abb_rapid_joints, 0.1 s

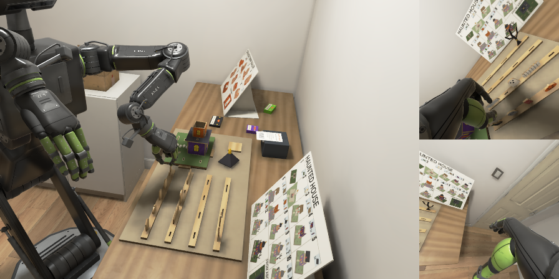R joints 102 46 -65 95 -107 97 -136, 534 -228 428, 0 0 -100, 100 0 0, 96, tips 15 -12 123, 21 106 124, 4 106 125, -13 107 122, -28 104 102. L joints 99 34 -116 122 56 -96 112, 430 189 141, -10 22 -97, -90 -44 -1, 7, tips 15 -31 124, 15 -63 125, 6 -44 74, -9 -40 66, -21 -39 60. Torso joints 453. Base. Camera 1039 -524 806, -45 73 -52, 83 56 7
T_ROB_R: MoveAbsJ [101.6,45.6,-65.1,94.9,-107.0,97.4,-135.6], vmax, fine, tool0;
T_ROB_R: g_MoveTo 96.0;
T_ROB_R: Set_thumb [14.9,-12.0,123.1];
T_ROB_R: Set_index [21.1,105.6,124.2];
T_ROB_R: Set_middle [3.9,106.3,125.3];
T_ROB_R: Set_ring [-12.5,106.7,121.6];
T_ROB_R: Set_little [-28.1,104.4,102.2];
T_ROB_L: MoveAbsJ [98.7,34.5,-115.9,121.6,55.8,-95.8,112.2], vmax, fine, tool0;
T_ROB_L: g_MoveTo 7.3;
T_ROB_L: Set_thumb [14.9,-30.9,124.1];
T_ROB_L: Set_index [15.4,-62.9,125.1];
T_ROB_L: Set_middle [6.2,-43.6,74.2];
T_ROB_L: Set_ring [-9.5,-39.9,66.2];
T_ROB_L: Set_little [-21.2,-38.9,59.6];
Set_torso [452.8];
Set_base [0.0,0.0,0.0];

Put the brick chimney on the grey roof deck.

T_ROB_R: MoveAbsJ [101.4,45.6,-65.1,95.1,-107.1,97.2,-135.5], vmax, fine, tool0;
T_ROB_L: MoveAbsJ [94.4,25.1,-115.7,113.1,56.4,-95.8,113.0], vmax, fine, tool0;
T_ROB_L: g_MoveTo 7.5;
T_ROB_L: Set_thumb [14.9,-31.0,124.1];
T_ROB_L: Set_index [15.5,-63.3,124.8];
T_ROB_L: Set_middle [5.8,-43.7,74.5];
T_ROB_L: Set_ring [-9.5,-39.8,66.2];
T_ROB_L: Set_little [-21.5,-39.2,58.8];
Set_torso [454.0];
Set_base [0.0,0.2,0.0];
